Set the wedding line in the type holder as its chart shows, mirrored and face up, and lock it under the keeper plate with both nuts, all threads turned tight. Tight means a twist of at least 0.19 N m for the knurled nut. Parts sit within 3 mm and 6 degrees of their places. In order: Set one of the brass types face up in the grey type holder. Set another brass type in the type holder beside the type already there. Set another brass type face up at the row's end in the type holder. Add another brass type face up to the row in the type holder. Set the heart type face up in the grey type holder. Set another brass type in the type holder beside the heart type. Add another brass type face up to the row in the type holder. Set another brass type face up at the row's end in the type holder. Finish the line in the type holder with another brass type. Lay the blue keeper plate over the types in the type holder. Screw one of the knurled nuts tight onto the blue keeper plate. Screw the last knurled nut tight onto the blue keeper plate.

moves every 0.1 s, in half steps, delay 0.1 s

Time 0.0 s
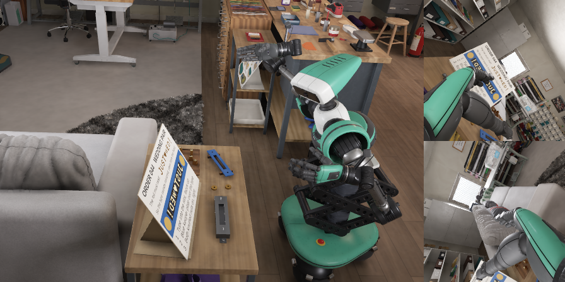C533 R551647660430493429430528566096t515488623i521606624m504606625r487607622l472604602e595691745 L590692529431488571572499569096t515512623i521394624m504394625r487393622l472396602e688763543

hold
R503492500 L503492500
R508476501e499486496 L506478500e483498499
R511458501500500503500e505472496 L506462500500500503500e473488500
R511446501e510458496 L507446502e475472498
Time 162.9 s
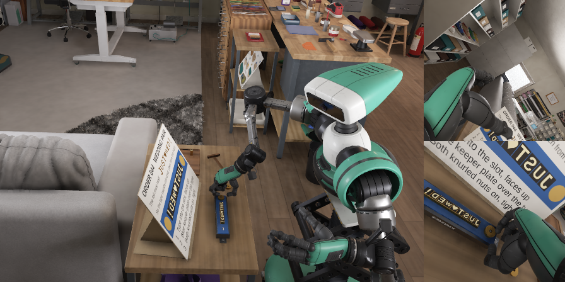C533 R525752543500600500400500500012t518528606i517567608m506544574r490541566l479539560e558690628 L554664418430488571571499570096t515512623i521394624m504394625r487393622l472396602e642740435

R463498495i500496499
R474498486i500499500
R495498476i500501501
R495500467i499502501
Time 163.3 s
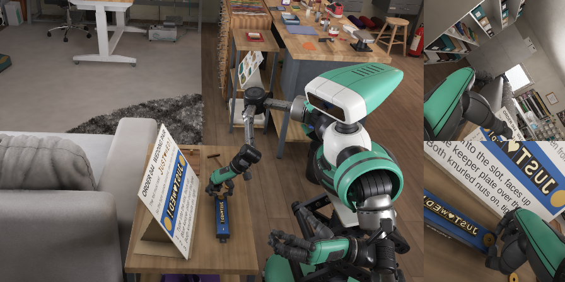C533 R521752542501600500400501499012t514527607i518564607m506544574r490541566l479539560e557690626 L554664419430488571571499570096t515512623i521394624m504394625r487393622l472396602e642740435

R492500467
R508502479t504503498e491496481
R529502496i500501500
R525500513
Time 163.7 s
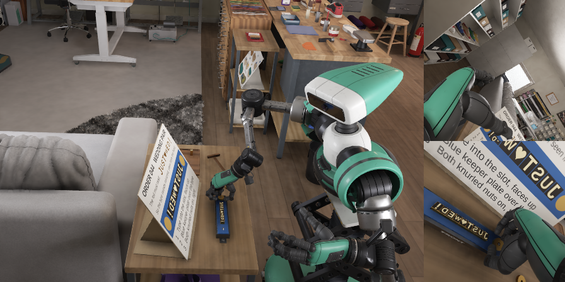C533 R522752536500600500400500499012t518528606i517565608m506544574r490541566l479539560e555691621 L554664418430488570571499570096t515512623i521394624m504394625r487393622l472396602e643740435

R507498526t499500500
R503500534
R505500533i500495498
R486502520
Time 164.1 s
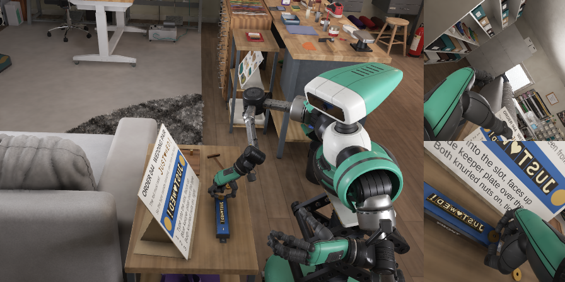C533 R524752541500600499400500499013t518528606i517570609m506544574r490541566l479539560e556690625 L554664418430488571571499570096t515512623i521394624m504394625r487393622l472396602e642740435

R466502503i500495498
R473500487i500499500
R495498476
R498498467i500501501e484496469
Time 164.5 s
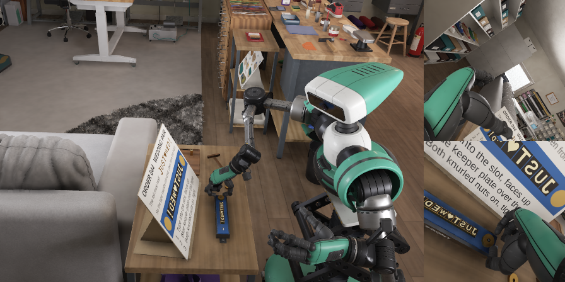C533 R520752542501600500400501499013t513526607i518565607m506544574r490541566l479539560e557691627 L554664419430488571571499570096t515512623i521394624m504394625r487393622l472396602e642740435

R495500464t506502499
R510500475t507503498
R529502493t506504497
R525502513t502502499
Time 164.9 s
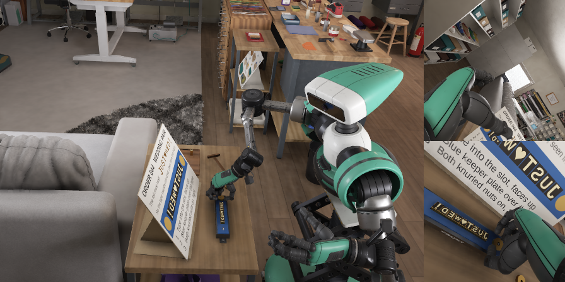C533 R523752536500600500400500499012t518528606i518566608m506544574r490541566l479539560e554691622 L554664418430488570571499570096t515512623i521394624m504394625r487393622l472396602e643740435

R507498526t499500500
R502500536
R506500534500498500500t497498500i499497498
R497502518500484500500
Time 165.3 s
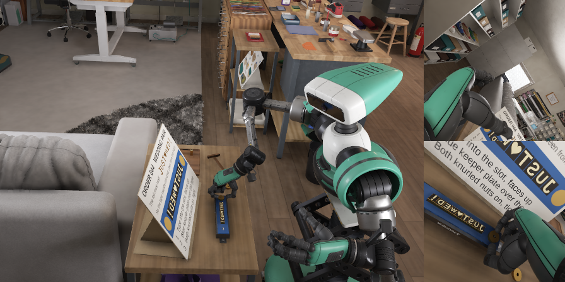C533 R524752541500600499400500499013t518528606i517570609m506544574r490541566l479539560e556691625 L554664418430488571571499570096t515512623i521394624m504394625r487393622l472396602e642740434

R486502499500466500500t499498500e511488522
R484500488502446499500e514484525
R491498484500432500500e518486530
R496498490498434501500i500501500e521488530
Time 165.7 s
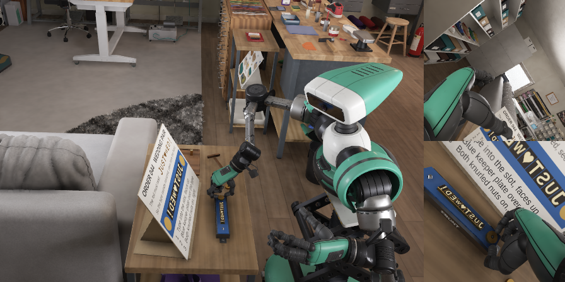C533 R522752541501600501405501470014t517526606i517567607m506544574r490541566l479539560e559689631 L554664418430488571571499570096t515512623i521394624m504394625r487393622l472396602e642740435

R497498497497446500500
R497498500497468500500
R500500500500488500500
R500500500500498500500
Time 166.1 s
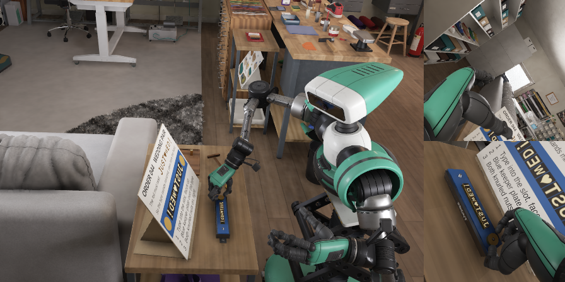C533 R522752540500600500419500441014t517526606i517568607m506544574r490541566l479539560e563687635 L554664418430488571571499570096t515512623i521394624m504394625r487393622l472396602e642740435

hold
hold
R501500502
R501504502497500500500t500502500i500498500
Rt500504500i500495500
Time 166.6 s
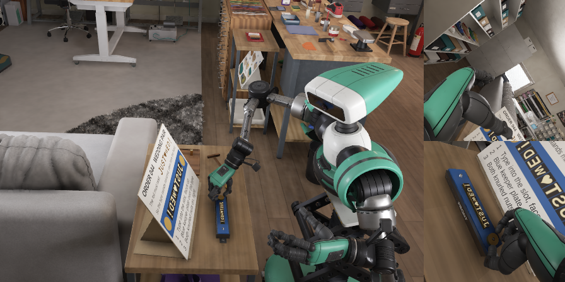C533 R522752540500600500420500441014t517526606i517568607m506544574r490541566l479539560e563687636 L554664418430488571571499570096t515512623i521394624m504394625r487393622l472396602e642740435

hold
Rt500501500i500495500
Rt501502499i501496498m500500499
Rt502512495i503488494m500500497r500500498l501501498
Rt503521490i504481488r500500497
Rt503523488i504479487m500500497l501500497
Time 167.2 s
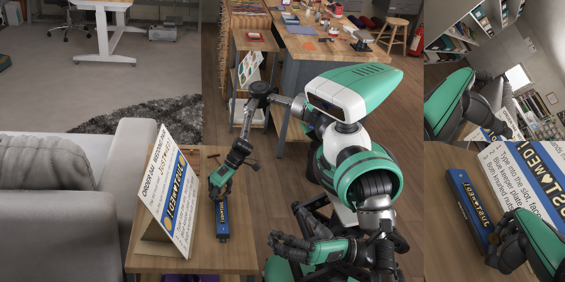C533 R522753540500600499419499441010t518529606i519564607m506544572r490541565l479539559e563688636 L554664418430488571571499570096t515512623i521394624m504394625r487393622l472396602e642740435

Rt503525487i504477486m500500497r500500497l500500497
R502500499500504500500m500500497r500500497
R500500500500510500500m500500497l500500498
R500500500500522500500t504525486i505477485m500500497r499500497l501501498
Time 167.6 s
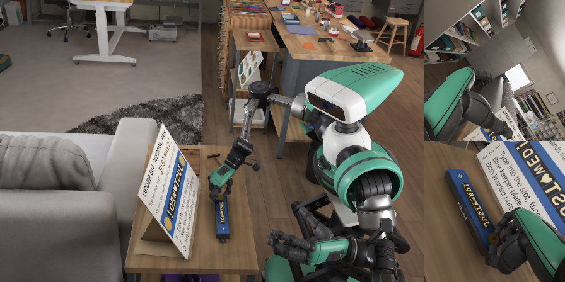C533 R522753540500600499418499442009t517530607i518564608m506544569r491541561l479539555e563688636 L554664418430488571571499570096t515512623i521394624m504394625r487393622l472396602e642740435

R501502502500538500500
R503502500500552500500m500500497r500501497l500501498
R503502500500562500500e474508461
R503502500500566500500m500500497r500501498l500500498
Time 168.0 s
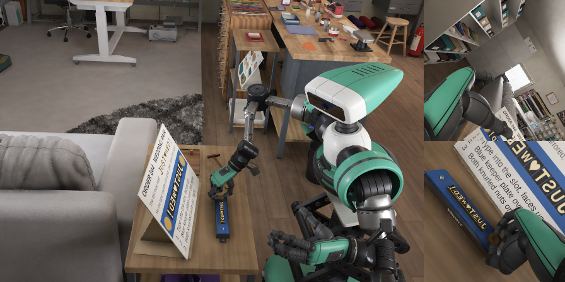C533 R522753540500600498405500469009t516530607i518564608m506544565r490541558l479541553e561690633 L554664418430488570571499570096t515512623i521394624m504394625r487393622l472396602e642740435

R503502500501564502500
R503502500503552500500
R501502502502538499500m500501499r500501499l500501499
R501502502500522500500
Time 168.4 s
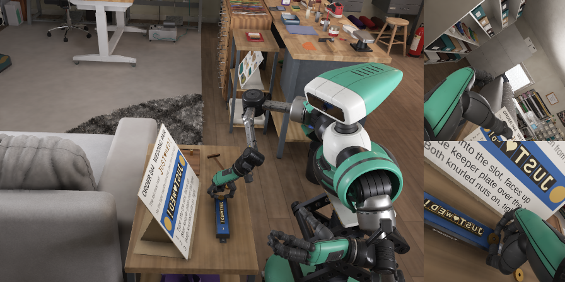C533 R522753540499600498400499509009t515530607i518564608m506544563r490542557l479540552e556692624 L554664418430488570571499570096t515512623i521394624m504394625r487393622l472396602e642740434

R501502502500510500500
hold
hold
R501500502500506500500
R502500499500512500500e495496488
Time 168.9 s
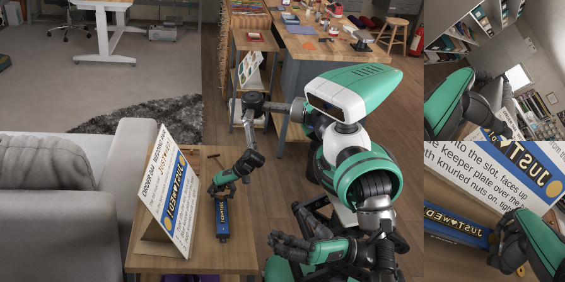C533 R523753540499600498401500516009t514530607i518564608m506545562r490542556l478541551e555693622 L554664418430488571571499570096t515512623i521394624m504394625r487393622l472396602e642740435

R503500500500528500500
R503500500500546500500
R504500502500558500500t508525485r499501500
R504502502502562499500e482504446
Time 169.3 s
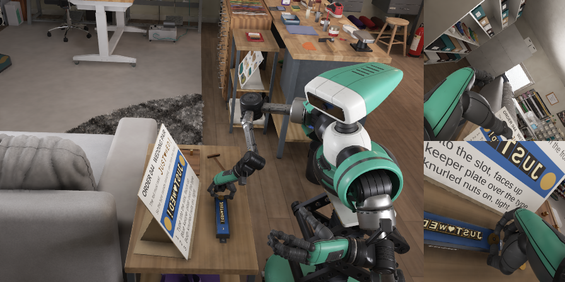C533 R523753540499600498406500534009t513530607i519564608m506545562r490542556l478541551e553694617 L554664418430488570571499570096t515512623i521394624m504394625r487393622l472396602e642740435

R504502502502550499500e483486454
R504502502502532499500e489478467
R501502502502518499500e494480481
R501502502
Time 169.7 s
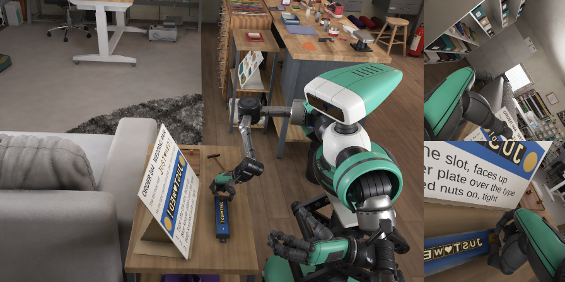C533 R523753540499600498423500564009t513530607i519564608m506545562r490543556l478541551e550692608 L554664418430488570571499570096t515512623i521394624m504394625r487393622l472396602e642740434

hold
hold
R501502502500508500500e498490491
R502500499500516500500t510525485e495484486
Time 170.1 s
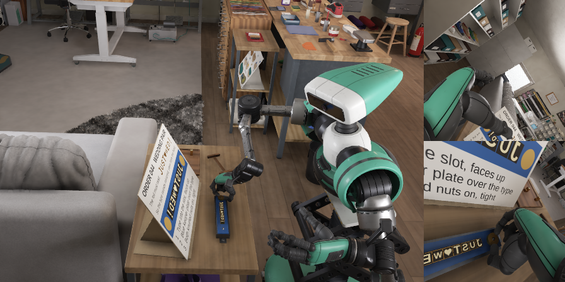C533 R523753540499600499425500566009t513530607i518564608m506545562r490543556l478541551e550691607 L554664418430488571571499570096t515512623i521394624m504394625r487393622l472396602e642740435

R502502499500520500500e496482480
R500502500500518500500e496480480
R499502498500512500500
hold
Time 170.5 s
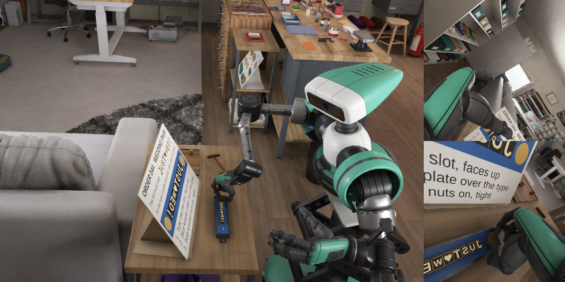C533 R524753540499600499433500574008t514531607i518563608m506545562r490543556l478541551e549687604 L554664418430488571571499570096t515512623i521394624m504394625r487393622l472396602e642740435

hold
R499500498t508520490i503483490e500492497
R500500500499500498500t503507497i501494497e500484497
R500498500t500499500i500501500e500482497
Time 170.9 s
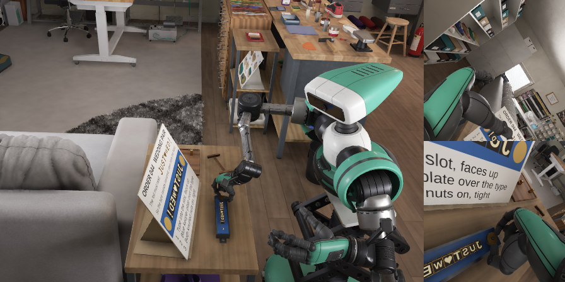C533 R524753540499600499435501576008t514531607i518563608m506545562r490543556l478541551e549686603 L554664418430488571571499570096t515512623i521394624m504394625r487393622l472396602e642740435

Rt500498500e499484496
Rt500497500i500502500
Rt500497500i500503500
Rt500495500i499506500m500500502r500499501l500499501
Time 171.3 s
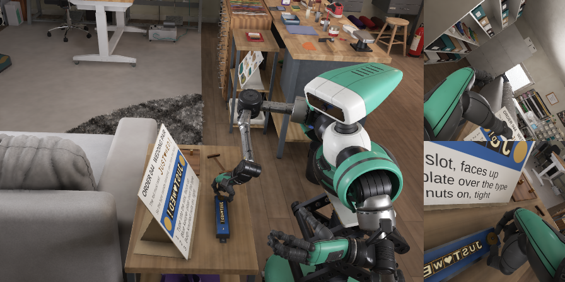C533 R524753540500600498435501576011t514529607i518564608m506545562r490543556l478541551e548683603 L554664418430488570571499570096t515512623i521394624m504394625r487393622l472396602e642740434

Rt502497500m500499506r500500503l501498503
Ri499503500r500498506l501498505
Rt503499500m500500506r500499503
R500498500500496500500m500500506r500497504
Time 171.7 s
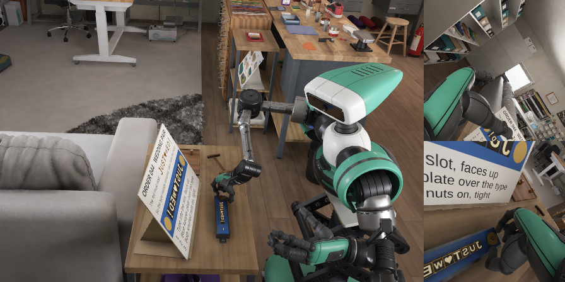C533 R524752540500600498435501576017t515525607i517570608m506544567r490542559l479540554e548683603 L554664418430488571571499570096t515512623i521394624m504394625r487393622l472396602e642740434

R500498500500486500500m500500505r500498504l500500502
R498500501500464500500
R498502501500442500500l500500502
R496500501500422500500m500500501r500501501e516476558
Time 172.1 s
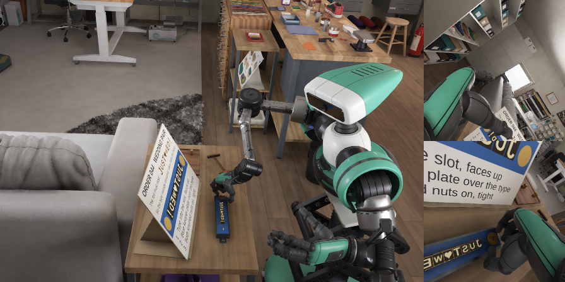C533 R524752540500600498426501567018t517524607i517570608m506544573r490539564l478539557e549682605 L554664418430488571571499570096t515512623i521394624m504394625r487393622l472396602e642740434

R494498500500406500500r500501501l501500502
R497500500500398500500e531478584
R497502500500396500500
R496500501498402501500e538486573
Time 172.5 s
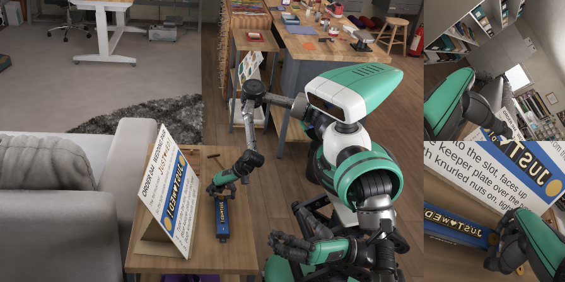C533 R523753540501600500400501508018t517524607i517570608m506544574r490540566l479539559e554677619 L554664418430488571571499570096t515512623i521394624m504394625r487393622l472396602e642740435

R496500501498412501500
R497498500497434500500
R497498500497458500500
R498500501499480498500
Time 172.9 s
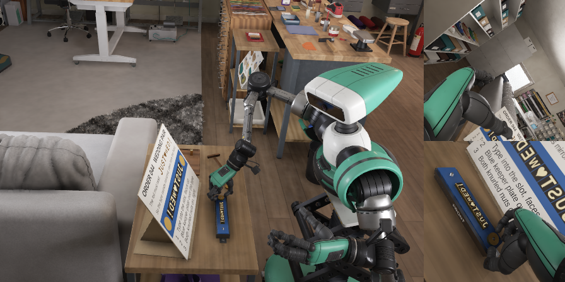C533 R522753540500600500414501448018t517524607i517570608m506544574r490540566l479539559e560675631 L554664418430488571571499570096t515512623i521394624m504394625r487393622l472396602e642740435

hold
hold
R500500500498500501500
Rt500503500i500497500
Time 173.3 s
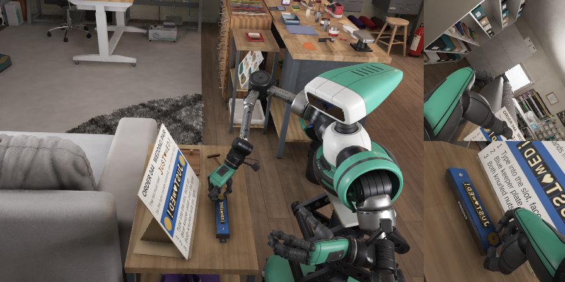C533 R522753540501600500420501441018t517524607i517570608m506544574r490540566l479539559e561675632 L554664418430488571571499570096t515512623i521394624m504394625r487393622l472396602e642740435

R502500499t501505500i501495500
Ri501495500
Ri501495500
Rt500499500i500495500
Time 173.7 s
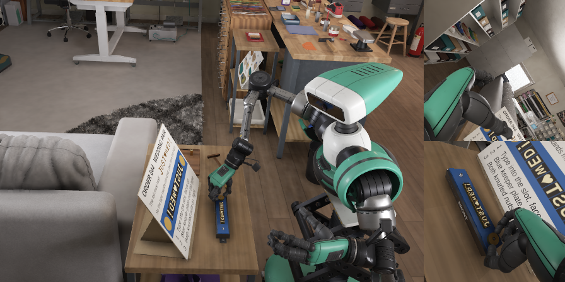C533 R522753540500600500420500440012t517528607i518566608m506544574r490540566l479539559e561675632 L554664418430488571571499570096t515512623i521394624m504394625r487393622l472396602e642740435

Rt500501498i500496498
Rt501511494i502488493m500500497r500500498l500500498
Rt502521489i504481487r500500497
Rt503523489i505479486m500500497l501500497
R500500500498504501500t503524488i505477485m500500497r500500497
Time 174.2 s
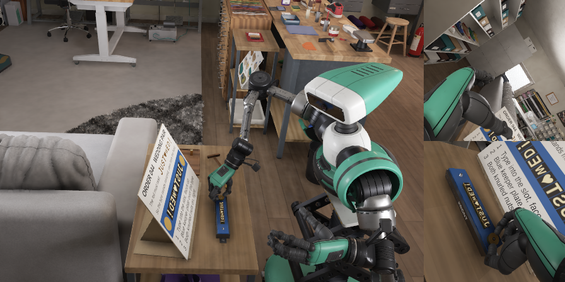C533 R522753540500600500420500441010t518529606i518563608m506544572r490540564l479539558e561675632 L554664418430488571571499570096t515512623i521394624m504394625r487393622l472396602e642740435

R500500500498512501500i505476485m500500497r500500497l501501498
R501500502500526500500t503524487m500500497l500500498e492502488
R501500502500542500500m500500497r500500497l500500498
R503502503500558500500
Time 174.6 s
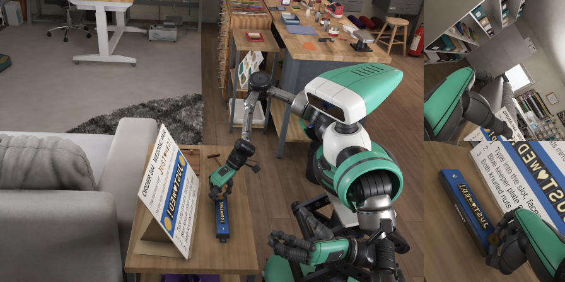C533 R522753540500600499412500452009t515529607i518563608m506544568r490540561l479540555e560675631 L554664418430488570571499570096t515512623i521394624m504394625r487393622l472396602e642740435

R501502504500564500500m500500497r500501497l500501498e477508462
R501502504500558500500
R503502503500544500500t508524486m500500497r500501498l500501498
R503502500500526500500
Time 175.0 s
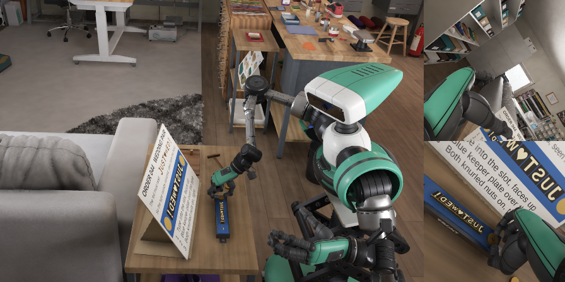C533 R522752540500600498400500491008t512530607i518563608m506544565r490541558l478540553e556677625 L554664418430488571571499570096t515512623i521394624m504394625r487393622l472396602e642740434

R503502500503514500500
Rt510524485m500501499r500501499l500501499
R503502500500502500500
hold
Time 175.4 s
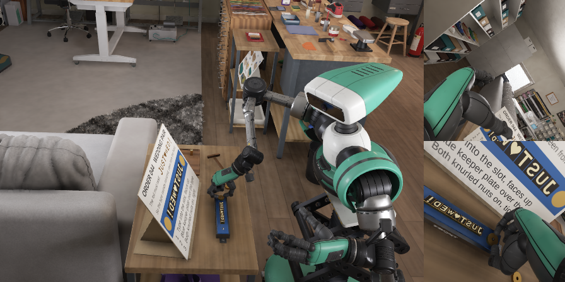C533 R522752540500600499400500499008t512530607i518563608m506544563r490541557l478541551e555678622 L554664418430488571571499570096t515512623i521394624m504394625r487393622l472396602e642740435

Rr499501499
Rt509519490i504481489
R500502500t503507497i501493497r500501500
R500500500t500499500i501500500r501499500
R500498500t500498500i500501500
Rt500497500i500503500
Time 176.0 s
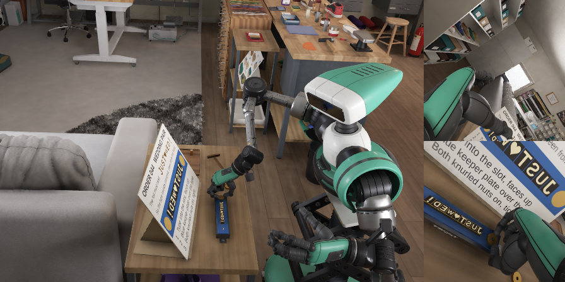C533 R522752540500600499400500499009t512530607i518563609m506545563r490542556l478542551e555678622 L554664418430488571571499570096t515512623i521394624m504394625r487393622l472396602e642740435

Rt499497500i499503500
Rt500495500i499506500m500499502r500500502l500499501
Rt503497499i499505499m500499506r499499505
Rt505498499m500498507l501498505
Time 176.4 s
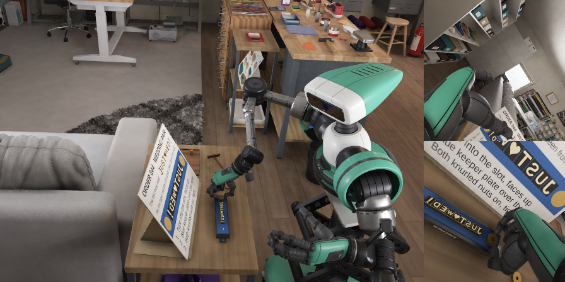C533 R522752540500600499400500499015t511526607i517567609m506544563r491541556l478541551e555678622 L554664418430488571571499570096t515512623i521394624m504394625r487393622l472396602e642740434

R500500500500498500500i500501499m500499507l501499504
R500500500500492500500t503500500m500500506r500500502l501498504
R500500500500482500500r500500502l500500504
R499500498500460500500r500500502l500500504e515490529
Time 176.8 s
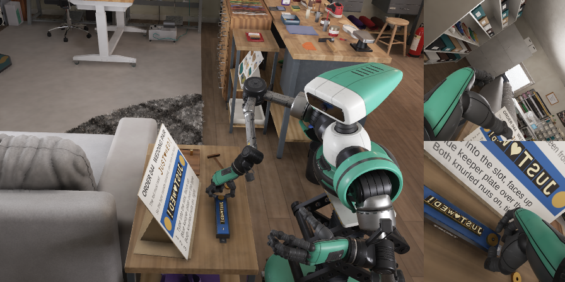C533 R522752540500600499400500497017t516524606i517570607m506543572r490540561l479539556e555678623 L554664418430488571571499570096t515512623i521394624m504394625r487393622l472396602e642740434

R499500498500438500500r500500502
R497500500500430500500r500500502
R498500501497436500500r500500502e525490537
R498500501497456500500r500500502
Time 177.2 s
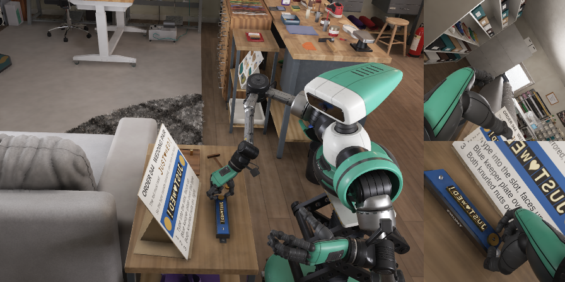C533 R522752540500600500409500459018t517524606i517570607m506543574r490540564l478539559e559676630 L554664418430488571571499570096t515512623i521394624m504394625r487393622l472396602e642740434

R499498498500476500500m500500501
hold
hold
hold
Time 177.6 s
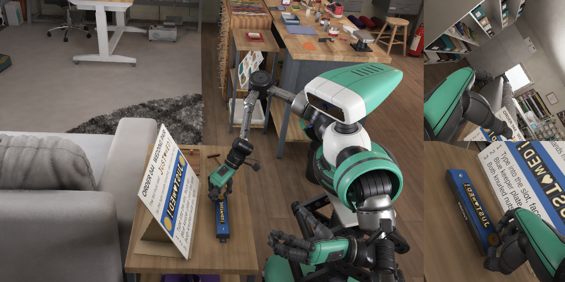C533 R522753540500600500420500441017t517524606i517570607m506543574r490540566l478539560e561675632 L554664418430488570571499570096t515512623i521394624m504394625r487393622l472396602e642740435

hold
R500502500t500503500i500498500
Rt501505500i501495500
hold
Ri500495500
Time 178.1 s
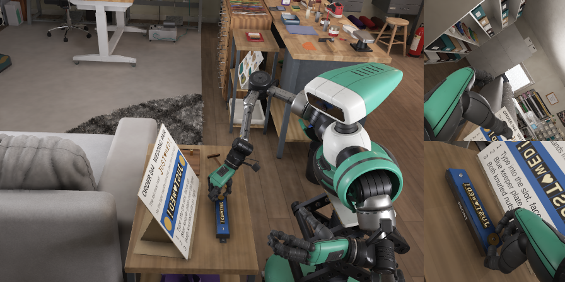C533 R522753540500600499419500441013t517527607i518567607m506543575r490540566l478539560e561675632 L554664418430488571571499570096t515512623i521394624m504394625r487393622l472396602e642740435

Rt500497500i500495501
hold
R500500500500498500500t500507497i501493496m500500498r500500499l501500499
R501500502t501518492i503485490m500500497r500500497l501500497
Rt503525488i505479485m500500497
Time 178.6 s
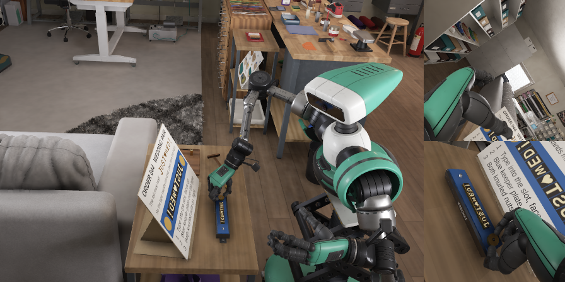C533 R521753540500600499420500440011t517526606i518563608m506543574r490540566l479539559e561675632 L554664418430488570571499570096t515512623i521394624m504394625r487393622l472396602e642740435

Rm500500497r500500497
Rt503524487i505477485m500500497r500500497l500500498
R500500500498504501500t503524487m500500497l500500498
R500500500498510501500m500500497r500500497l500501498
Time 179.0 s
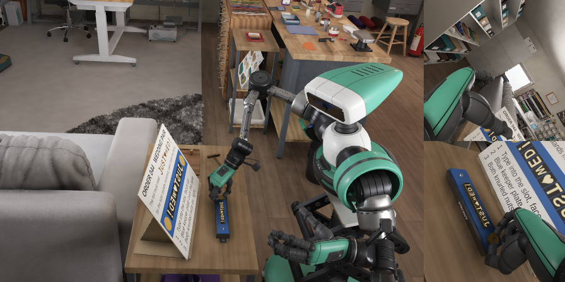C533 R522753540500600499420500440009t517529606i518563608m506543570r490540562l479539556e561675632 L554664418430488571571499570096t515512623i521394624m504394625r487393622l472396602e642740435

R500500500500522500500i505476484m500500497r500500497l501501498
R501500502500536500500
R501502502500550500500m500500497r500501497l500501498e483506475
R501502502500560500500
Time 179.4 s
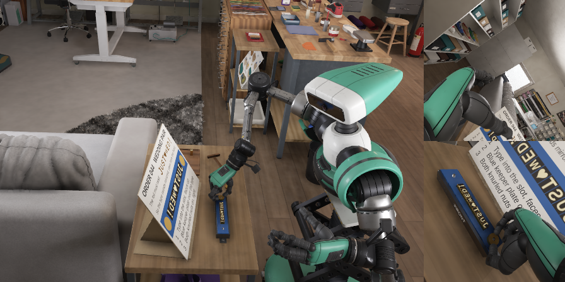C533 R522753540500600499412500453009t515530607i518563609m506543566r490540559l479540554e560676631 L554664418430488570571499570096t515512623i521394624m504394625r487393622l472396602e642740435

R503502503501564502500
R503502503501566502500t509524486m500501498r500501499l500501498e474508449
R504502502500564500500
R504502499502558499500
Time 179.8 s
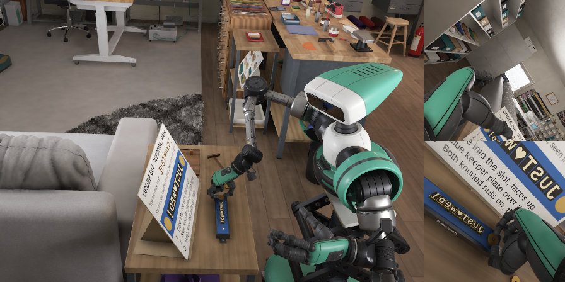C533 R522752540499600499400499496008t512530607i518562608m506544564r490541557l478541552e555678623 L554664418430488571571499570096t515512623i521394624m504394625r487393622l472396602e642740434

R504502499502546499500t511524485m500501499r499502499
R505502496500530500500e488504468
R505502496500516500500
Ri505479486
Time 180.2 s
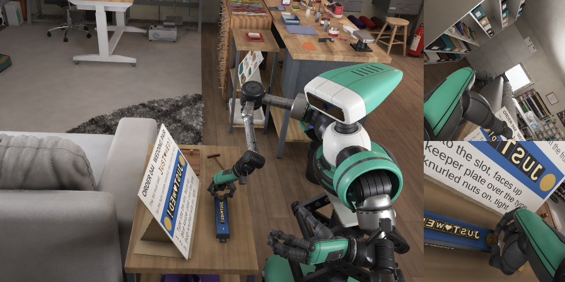C533 R522752541499600499404499529007t511531607i518561608m506545562r490543556l478542550e552679616 L554664419430489571571499570096t515512623i521394624m504394625r487393622l472396602e642740435

R502502493
hold
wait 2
R500500497t507512494i502488494
R500498500t500499500i500499500
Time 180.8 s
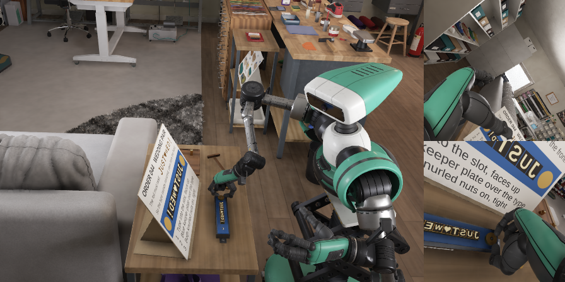C533 R523752541499600499405499531006t511532607i518561608m506545562r490543556l478542550e552679615 L554664419430488571571499570096t515512623i521394624m504394625r487393622l472396602e642740434

Ri500501500
Rt500498500i500502500
R502498499t500497500i500503500
Rt500497500i500503500
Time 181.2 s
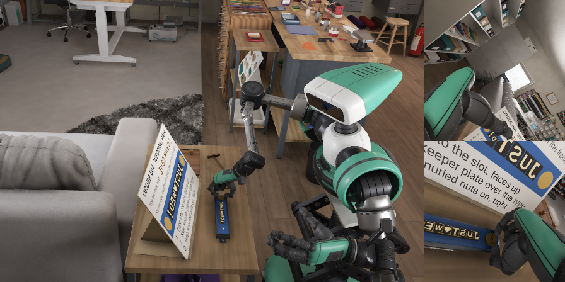C533 R523752541499600499405499531008t511531607i518562608m506545562r490543556l478542550e552679615 L554664418430488570571499570096t515512623i521394624m504394625r487393622l472396602e642741434

Rt502494501i499507500m500499504r500498504l500498503
Rt504496500i499505500m500498507r500499504l500499503
Rt504497499m500499508r500498507l501498506
Rt504499499m500499507r500500504l500499503
